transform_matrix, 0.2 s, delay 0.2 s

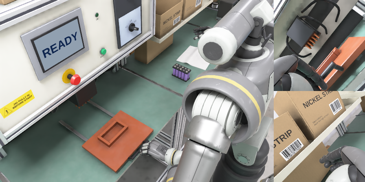R 499 -435 245, 81 47 -36, 47 -88 -9, 81, tips 13 -10 103, 18 89 104, 3 90 105, -11 90 102, -24 88 86. L 359 188 36, 58 18 -79, -81 0 -59, 5, tips 13 -30 104, 17 -48 105, 4 -47 104, -11 -49 102, -23 -51 91. Camera 29 630 915, 46 -56 -69, -79 -62 -3
right matrix: 0.359 0.468 0.807 0.499 0.092 -0.879 0.469 -0.435 0.929 -0.094 -0.358 0.245; gripper: 0.081; thumb: 0.013 -0.010 0.103; index: 0.018 0.089 0.104; middle: 0.003 0.090 0.105; ring: -0.011 0.090 0.102; little: -0.024 0.088 0.086
left matrix: 0.102 -0.806 0.583 0.359 -0.984 0.004 0.177 0.188 -0.145 -0.591 -0.793 0.036; gripper: 0.005; thumb: 0.013 -0.030 0.104; index: 0.017 -0.048 0.105; middle: 0.004 -0.047 0.104; ring: -0.011 -0.049 0.102; little: -0.023 -0.051 0.091

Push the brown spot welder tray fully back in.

right matrix: 0.360 0.468 0.807 0.499 0.092 -0.878 0.469 -0.435 0.929 -0.095 -0.359 0.245
left matrix: 0.107 -0.790 0.604 0.429 -0.985 0.000 0.174 0.188 -0.138 -0.613 -0.778 0.035; gripper: 0.006; middle: 0.004 -0.050 0.105
